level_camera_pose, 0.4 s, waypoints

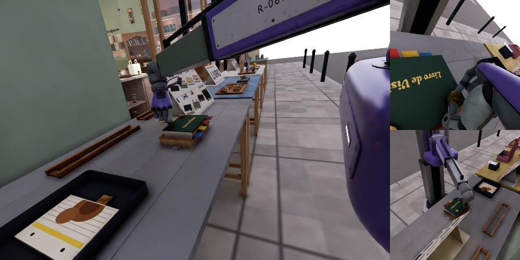R -126 237 643, 0 100 0, 18 0 -98, 3, tips 18 30 104, 18 64 105, 7 33 70, -8 28 64, -17 31 57. Base. Camera 1107, -5 39 92, 99 12 0
R468559411500600500518500402003t500500500i500500500m500500500r500500500l500500500 B500500500

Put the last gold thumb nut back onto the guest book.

R468561411500600500518500402000t501508496i502491496m500500501r500500499l500500501
